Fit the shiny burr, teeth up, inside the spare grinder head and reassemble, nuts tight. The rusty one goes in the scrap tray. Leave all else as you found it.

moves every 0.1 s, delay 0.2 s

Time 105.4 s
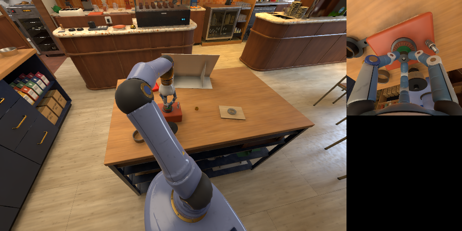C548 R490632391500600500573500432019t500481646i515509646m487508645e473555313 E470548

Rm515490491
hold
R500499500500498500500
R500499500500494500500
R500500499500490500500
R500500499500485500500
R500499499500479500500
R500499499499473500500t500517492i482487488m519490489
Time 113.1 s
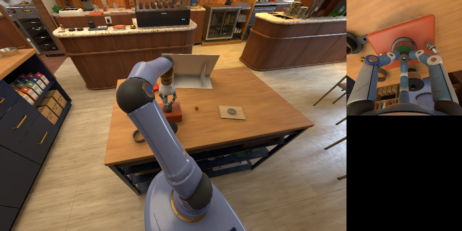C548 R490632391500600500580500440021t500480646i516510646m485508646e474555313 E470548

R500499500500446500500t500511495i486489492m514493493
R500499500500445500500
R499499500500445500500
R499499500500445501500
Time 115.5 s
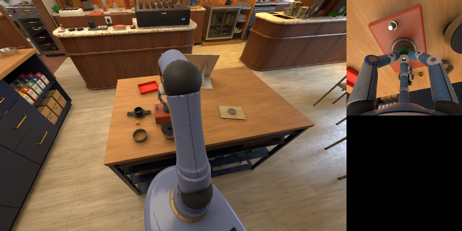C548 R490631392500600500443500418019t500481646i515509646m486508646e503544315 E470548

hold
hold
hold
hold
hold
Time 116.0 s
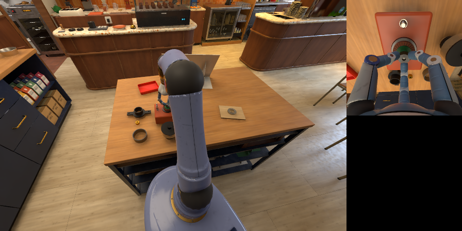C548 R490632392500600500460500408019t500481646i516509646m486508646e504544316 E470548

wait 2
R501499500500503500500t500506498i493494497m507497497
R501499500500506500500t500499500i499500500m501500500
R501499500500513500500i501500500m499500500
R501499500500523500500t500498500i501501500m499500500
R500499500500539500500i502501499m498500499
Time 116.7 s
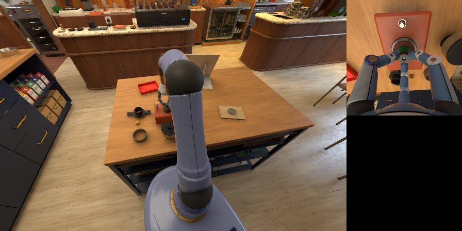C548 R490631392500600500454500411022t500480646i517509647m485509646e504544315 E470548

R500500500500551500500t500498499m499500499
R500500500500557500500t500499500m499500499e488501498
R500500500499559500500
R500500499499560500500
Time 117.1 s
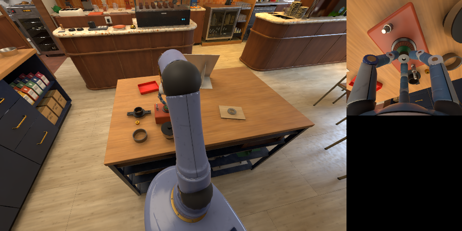C548 R490631392500600500417500445025t500478646i518510646m483510646e502544315 E470548

R501499500500559500500
R500499500500559500500
R500500500500558500500
R500500500500559500500
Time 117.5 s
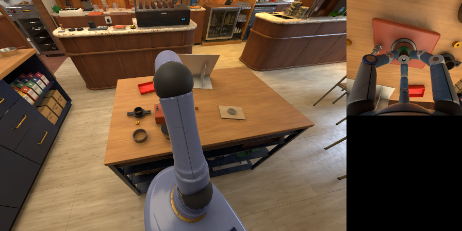C548 R490631392500600500408500539027t500478646i519510646m482510646e496545314 E470548

R501500499500559500500
R500500499499558500500e486503499
R500500500500559500500
R500500500500559499500
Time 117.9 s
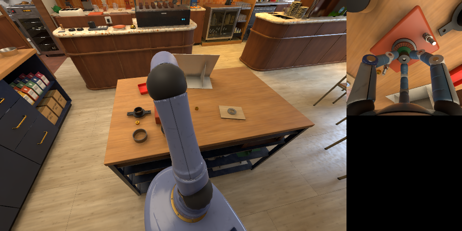C548 R490631392500600500461500592027t500478646i519510646m482510646e494546314 E470548

R500500499500559500500m501499500
R500499500500559500500i501500500m499500500
R500499500500559500500m498501501
R500500500500559500500e484507499
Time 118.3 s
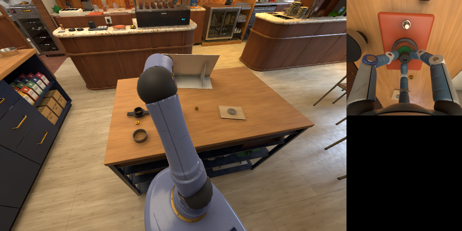C548 R490631391500600500545500589027t500478646i519510646m482510646e488547313 E470548

R500500500500559500500t500499500i501501500
R500500500500559500500i501501501m499501500
R501500500500560500500m499501500
R501500499500559500500m499501500
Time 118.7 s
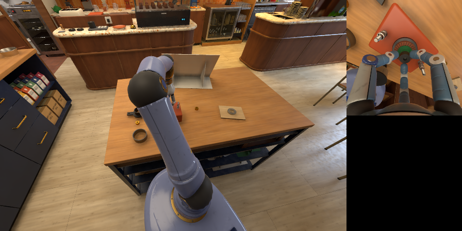C548 R490631391500600500597500522029t500478646i520511646m481511646e482550313 E470548

R500500500500554499500t500499500e482511500
R500500500500535499500
R500500500500513500500
R501500500500502500500
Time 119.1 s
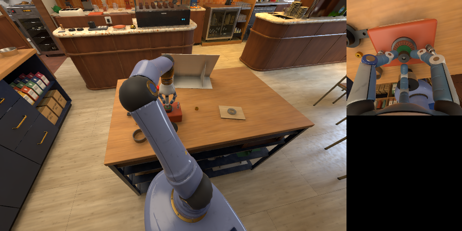C548 R490631391500600500576500436031t500476646i521511647m480512646e474555313 E470548

hold
Rt500502500i497499500m502499500
R500499500500498500500t500504500i495498500m504498500
R501500499500497500500
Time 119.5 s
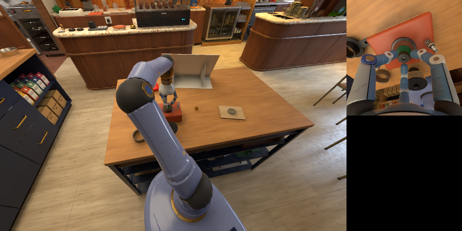C548 R490631391500600500573500432031t500476646i521511647m480512646e474555313 E470548

R500500499500496500500t500504500i495497500m504498500
R500500500500496500500t500499500m504497500
R500500500500493500500t500501499i497498498m502499499
R500500500500487500500t500506498i493495496m506496497
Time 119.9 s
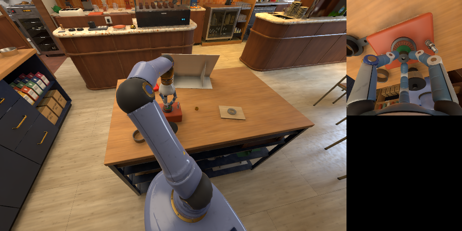C548 R490631391500600500576500435024t500479646i516510647m483510646e474554313 E470548

R500500500500471500500t500510496i489493493m510495494
R500500500500455500500
R500499499500446500500i489492494m510495495
R500499499500444500500t500510496i488491493m511494494
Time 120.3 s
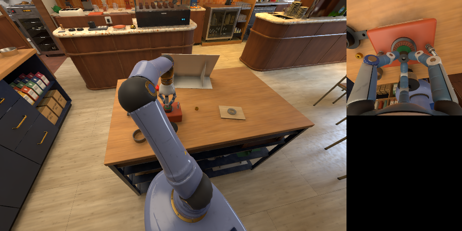C548 R490631391501600500589500454020t500480646i515510646m485508646e476553313 E470548

R499499499499445500500t500511495i486490492m512493493e512494501
R499499499499445500500t500511495i485489491m513492493
R499499499500445501500
R499499499500445501500i485488491
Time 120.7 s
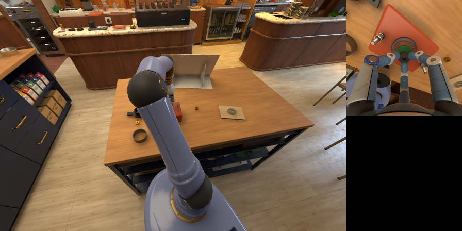C548 R490631391501600500595499532019t500481646i515510646m486509645e482550313 E470548

R499499499500445500500
R499499499500445500500
R499499498499445500500
R499499498499445500500
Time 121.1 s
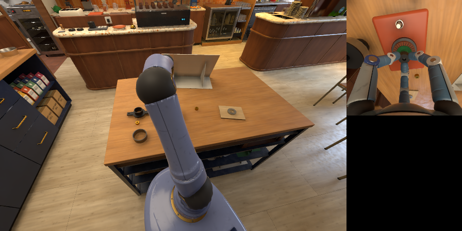C548 R490631392501600501532499595019t500482645i514510646m486509646e490547313 E470548

R500499498499444500500e508498501
R500499498500445500500
R500499498500446500500
R500499498499445500500i487487491m515492491
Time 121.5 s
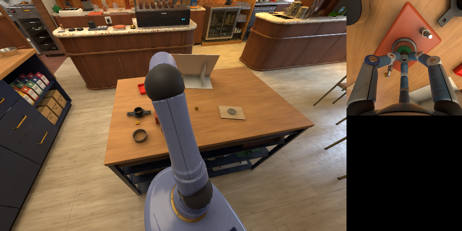C548 R490631392501600500452500588019t500482645i514510646m485509646e494546313 E470548

R500499498499445500500
R500499498499445500500
R500499498500445500500
R500499499500445500500
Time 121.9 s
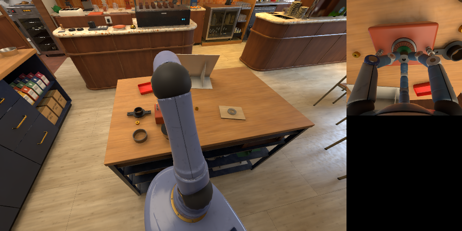C548 R490631392501600500406500535019t500481645i514509646m485508646e497545314 E470548

R501499499500446500500m514494492
R501499499500445500500
R501499499500445500500e506500501
R501499500500449500500
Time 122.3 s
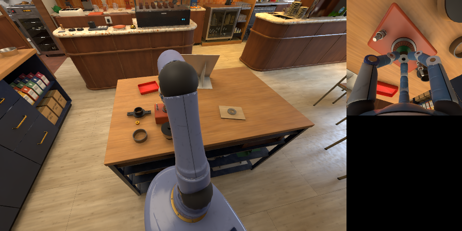C548 R490631392501600500410501456019t500481646i514509646m486508645e501544315 E470548

R500499500500467500500
hold
Rt500509496i488491493m510494495
Rt500507497i490492494m508496496
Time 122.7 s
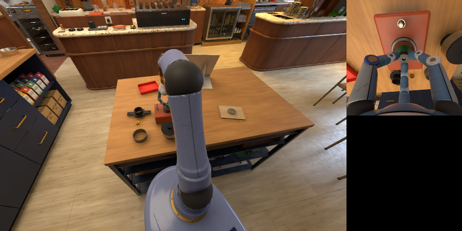C548 R490631392501600500460501408019t500481646i515508646m486509645e504544315 E470548

Rt500505498i493494496m506497497
R501499500500502500500t500502499i497498499m502499499
R501499500500506500500t500499500i500500499m500500499
R500500500499514500500t500499500i501500500m499500500
R500500500499523500500t500498500i501501500m499500500
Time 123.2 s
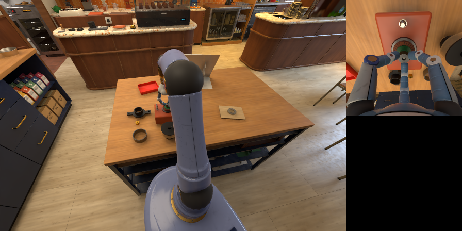C548 R490631392501600500458501409021t500480646i516509646m485509645e504544315 E470548

R500500500500537500500t500498500i502501500m498501500
R500499500500550500500t500498500
R500499500500555500500t500499500
R500500500500557500500i502501500m498500500
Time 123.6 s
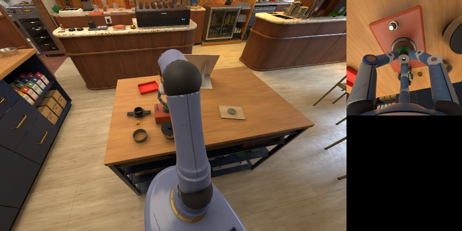C548 R490631392500600500430500428025t500478646i517510646m484510646e502544315 E470548

R500500499500556500500i502502500m498501500
R500500500500557500500t500499500i502502500m497501500
R501500500500557500500m498501501e487502498
R500500500500556500500t500499501m498501501
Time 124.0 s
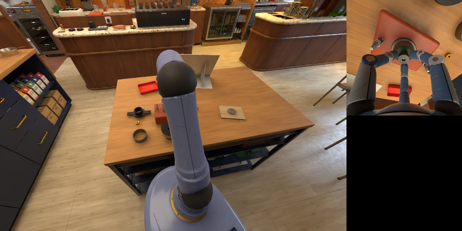C548 R490631392500600500400500503028t500477646i519511646m482511646e499545314 E470548

R500499499500556500500
R501500500500556500500i501500500
R500500500500557500500
R500500500500556500500
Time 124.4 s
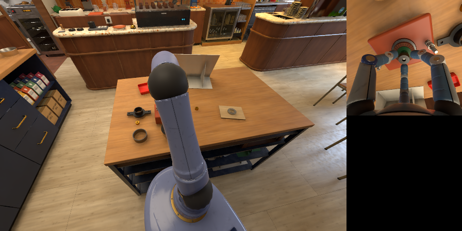C548 R490631391500600500436500577032t500476647i520512646m480512646e494545313 E470548

R501499500500557500500
R501500500500556500500
R500500500500557500500
R500500499500557500500e484506499
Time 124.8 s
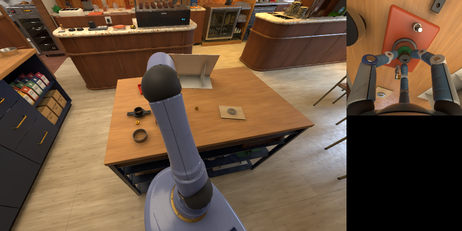C548 R490631391500600500525500597032t500476647i521512646m479512646e489547313 E470548

R500500500500557500500
R500500500500556500500
R500500500500556500500
R500499500500552500500
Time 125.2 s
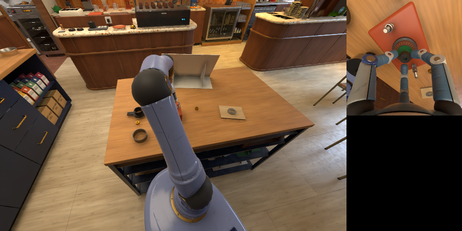C548 R490631391500600500589500546032t500476647i521512646m479512646e483549313 E470548

R500500500500533500500
R500500500500512500500
hold
hold
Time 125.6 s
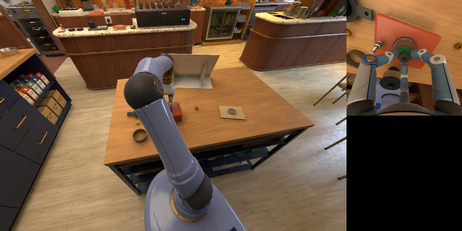C548 R490631391500600500599500488032t500476647i521512646m479512646e480551313 E470548

hold
R500500500500500500500
R500500500500499500500t500506499i496498500m504498500
R501500500500498500500i492495500
R501500500500497500500t500505500i496498500m504497500
R500500500500497500500t500499500i496498500m504497500
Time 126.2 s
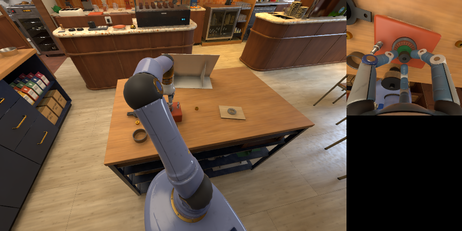C548 R490631391500600500599500487031t500477647i521512646m480512646e479551313 E470548

R500500499500495500500i501500500m504497500
R500500499500491500500t500503499i496497498m503498499
R500500500500479500500t500509497i489494495m508495495
R500500500500460500500t500514495i483490491m513493492
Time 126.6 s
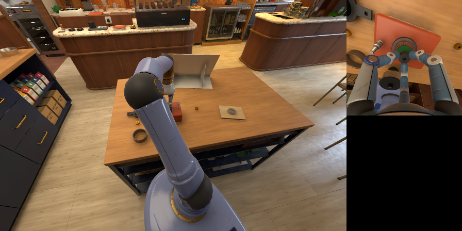C548 R490631391500600500600500493023t500479646i517510647m484509647e480551313 E470548

R500499500500447500500t500512495i485490492
R500499499500443500500t500512495i485488491m514493492e511494500
R500499499500443500500
R500499499500442500500m514493492
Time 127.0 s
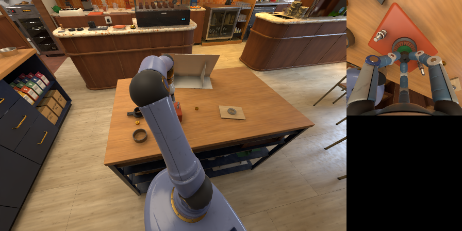C548 R490631391500600500590500544019t500482646i515511646m486507646e484549313 E470548

R500499499500442500500
R500499499499442500500
R500499499499442500500
R499499499500441500500
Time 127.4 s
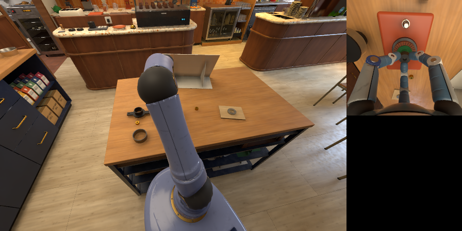C548 R490631391500600501526499597019t500483646i515511646m486508646e489547313 E470548

R499499499500442501500
R500499499500442500500i485487491m516493492
R500499499500443500500e507499501
R500499498499443500500
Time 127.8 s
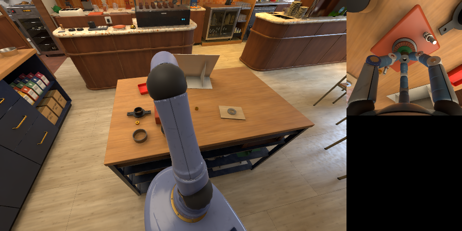C548 R490631392500600500435500576019t500483646i514511646m485508646e496545314 E470548

R500499498499442500500
R500499499500441500500
R500499499500442500500t500511494i487487491m517494491
R500499499500442500500
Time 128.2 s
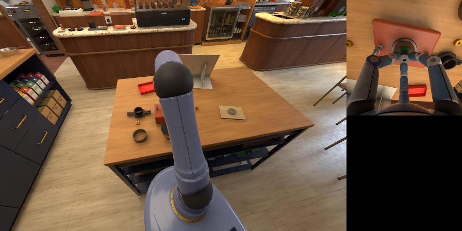C548 R490631392500600500401500511019t500483646i514511646m484508646e498545314 E470548

R500498499500442500500
R500498499500443501500
R500498499500455500500
R500497499500478500500m516496492
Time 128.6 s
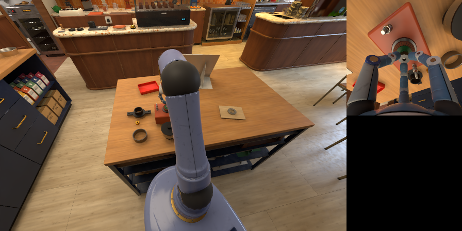C548 R490631392501600500435501424019t500482646i515510646m485508646e504544315 E470548

hold
Rt499511495i487491493m512496495
Rt499508496i489492494m508497496
R501496500
